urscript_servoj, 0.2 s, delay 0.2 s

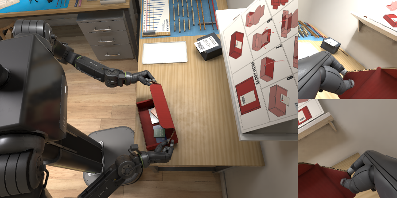R joints -18 30 -23 120 -32 -27 131, 447 -135 961, 60 72 -34, 77 -64 1, 0, tips 12 35 103, 14 45 106, 6 37 53, -8 35 48, -18 34 43. L joints -17 34 -29 123 -45 -37 146, 434 138 962, 67 -66 -34, -71 -71 0, 0, tips 12 -35 103, 14 -45 106, 5 -38 53, -9 -36 47, -18 -35 43. Torso joints 839. Base. Camera 409 -300 1723, -2 44 -90, 98 -16 -10
servoj([-0.3077, 0.5226, -0.3985, 2.0995, -0.5621, -0.4668, 2.2848]) # right
rq_move(255) # right
set_thumb([0.012, 0.035, 0.103]) # right
set_index([0.014, 0.045, 0.106]) # right
set_middle([0.006, 0.037, 0.053]) # right
set_ring([-0.008, 0.035, 0.048]) # right
set_little([-0.018, 0.034, 0.043]) # right
servoj([-0.3029, 0.5902, -0.5097, 2.1408, -0.7873, -0.6372, 2.5543]) # left
rq_move(255) # left
set_thumb([0.012, -0.035, 0.103]) # left
set_index([0.014, -0.045, 0.106]) # left
set_middle([0.005, -0.038, 0.053]) # left
set_ring([-0.009, -0.036, 0.047]) # left
set_little([-0.018, -0.035, 0.043]) # left
set_torso([0.839])
set_base([0.000, 0.000, 0.0000])

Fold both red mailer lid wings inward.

servoj([-0.4199, 0.1496, -0.4049, 2.0950, -0.9860, -0.6254, 2.3531]) # right
set_thumb([0.015, 0.047, 0.099]) # right
set_index([0.017, 0.029, 0.099]) # right
set_ring([-0.008, 0.034, 0.048]) # right
servoj([-0.3652, 0.2648, -0.5599, 2.0999, -1.1085, -0.8592, 2.5629]) # left
set_thumb([0.015, -0.046, 0.099]) # left
set_index([0.017, -0.028, 0.099]) # left
set_little([-0.018, -0.035, 0.044]) # left
set_base([0.000, 0.000, 0.0003])
